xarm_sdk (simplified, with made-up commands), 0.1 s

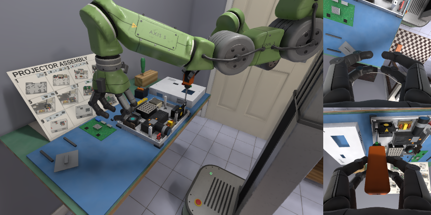R 366 55 248, 49 0 -87, 0 100 0, 35, tips 19 -25 145, 18 26 145, -18 25 146, -18 -25 146. L 412 476 218, 0 -1 -100, -96 -27 0, 16, tips 18 16 131, 18 -16 131, -18 -16 130, -18 16 130. Base. Camera 96 743 506, 43 -73 -53, -84 -54 6
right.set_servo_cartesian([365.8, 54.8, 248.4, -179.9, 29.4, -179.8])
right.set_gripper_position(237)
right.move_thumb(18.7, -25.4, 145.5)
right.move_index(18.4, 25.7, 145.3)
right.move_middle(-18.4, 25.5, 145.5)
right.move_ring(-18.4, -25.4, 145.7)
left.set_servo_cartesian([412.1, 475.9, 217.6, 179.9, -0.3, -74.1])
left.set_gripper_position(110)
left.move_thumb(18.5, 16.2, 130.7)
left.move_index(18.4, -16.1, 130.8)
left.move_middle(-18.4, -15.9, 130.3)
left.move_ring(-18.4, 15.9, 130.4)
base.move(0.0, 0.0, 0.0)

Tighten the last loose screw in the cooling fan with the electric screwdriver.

right.set_servo_cartesian([365.5, 54.8, 242.6, -179.9, 29.5, -179.7])
right.set_gripper_position(137)
right.move_thumb(18.5, 3.6, 133.3)
right.move_index(18.4, -14.0, 126.0)
right.move_middle(-17.4, -15.4, 124.6)
right.move_ring(-18.4, 15.7, 124.6)
left.set_servo_cartesian([411.9, 475.8, 217.7, 179.9, -0.3, -74.1])
left.set_gripper_position(109)
left.move_thumb(18.4, 16.1, 130.1)
left.move_index(18.4, -16.2, 130.7)
left.move_middle(-18.4, -16.5, 130.2)
left.move_ring(-18.4, 16.0, 130.4)
base.move(-0.1, -0.1, 0.0)
